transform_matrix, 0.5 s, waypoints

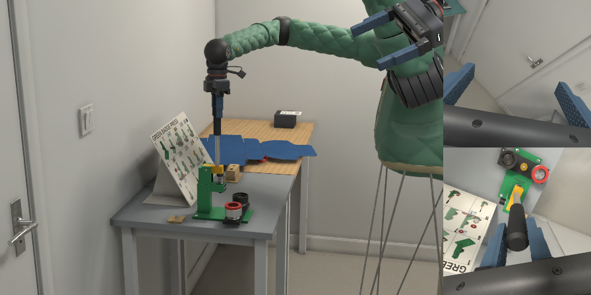R 700 -38 373, 1 1 -100, -58 82 0, 26. L 219 763 703, 88 24 -40, 41 -82 41, 110. Base. Camera 235 1937 842, 21 -94 -28, -98 -22 -1
right matrix: -0.817 -0.577 0.010 0.700 -0.577 0.817 0.011 -0.038 -0.014 0.003 -1.000 0.373; gripper: 0.026
left matrix: 0.228 0.412 0.882 0.219 0.524 -0.816 0.245 0.763 0.820 0.407 -0.402 0.703; gripper: 0.110
base: 0.000 0.000 0.000

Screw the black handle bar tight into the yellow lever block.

right matrix: -0.886 0.464 0.020 0.700 0.464 0.886 -0.003 -0.038 -0.019 0.007 -1.000 0.373; gripper: 0.000
left matrix: 0.229 0.412 0.882 0.219 0.523 -0.816 0.245 0.763 0.821 0.405 -0.402 0.703
